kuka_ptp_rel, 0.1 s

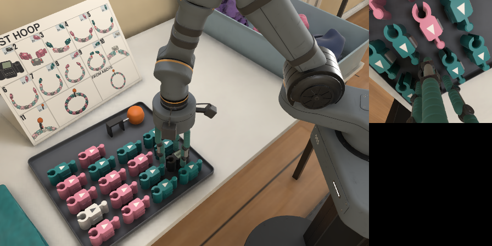R joints 23 -15 34 132 -3 17 -62, 482 -96 43, 0 1 -100, 75 -66 -1, 48. Torso joints 738. Base. Camera 493 463 766, -4 -68 -73, -100 3 3

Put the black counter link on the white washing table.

PTP_REL {A1 0.02, A2 -0.02, A3 0.58, A4 0.09, A5 0.29, A6 -0.81, A7 0.12}
